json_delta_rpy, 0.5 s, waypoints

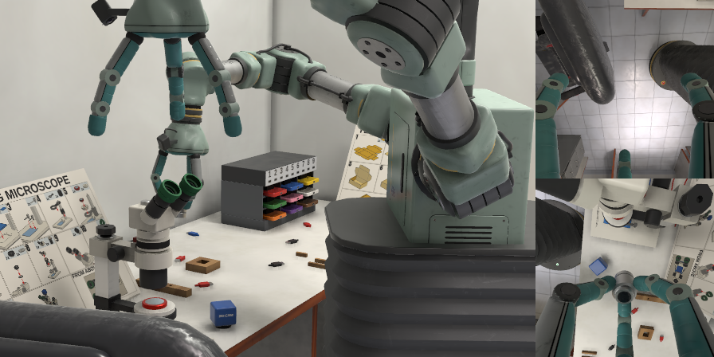R 485 -239 255, 7 11 -99, 65 -76 -3, 24, tips 0 -21 146, 18 10 146, -17 9 147. L 426 420 506, -1 0 -100, 0 -100 0, 142, tips 0 82 147, 71 -41 147, -71 -41 147. Base. Camera 317 1349 638, 0 -98 -21, -100 0 2

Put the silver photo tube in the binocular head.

{"right": {"position": {"x": 32.4, "y": 80.6, "z": 92.1}, "rotation": {"roll": 0.3, "pitch": -6.0, "yaw": 25.2}, "grip": 0.07, "thumb": {"thumb_x": 0.0, "thumb_y": 9.3, "thumb_z": -3.9}, "index": {"index_x": -12.0, "index_y": -7.7, "index_z": -6.0}, "middle": {"middle_x": 12.4, "middle_y": -6.8, "middle_z": -6.0}}, "left": {"position": {"x": -0.1, "y": 0.1, "z": 0.0}}, "base": {"forward": 0.0, "left": 0.1, "turn_left": 0.0}}
